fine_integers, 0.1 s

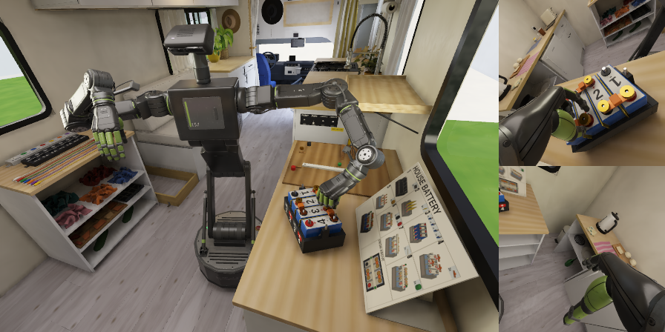R 381 -210 382, 0 -1 -100, 92 39 0, 96, tips 15 -12 123, 21 106 124, 4 106 125, -13 107 122, -28 104 102. L 388 485 133, -1 0 -100, -22 98 0, 10, tips 2 -30 124, 28 -65 126, 7 -45 71, -10 -41 64, -21 -41 58. Base. Camera 1005 282 726, -82 -10 -56, -7 100 -7
38068,-20985,38174,17299,26147,-87,9600,1497,-1206,12306,2110,10566,12423,396,10634,12532,-1253,10670,12162,-2814,10437,10222,38814,48549,13281,3438,-31166,-5,1003,242,-2983,12432,2769,-6498,12564,691,-4474,7115,-964,-4129,6354,-2122,-4060,5778,0,0,0

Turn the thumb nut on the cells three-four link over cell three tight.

38062,-20981,38181,17296,26139,-70,9600,1492,-1200,12307,2112,10562,12425,393,10631,12533,-1256,10666,12164,-2816,10434,10224,38795,48562,13294,3435,-31165,-8,1646,1468,-2579,12433,1538,-6910,12565,683,-4483,7050,-966,-4128,6353,-2086,-4063,5743,-8,3,4
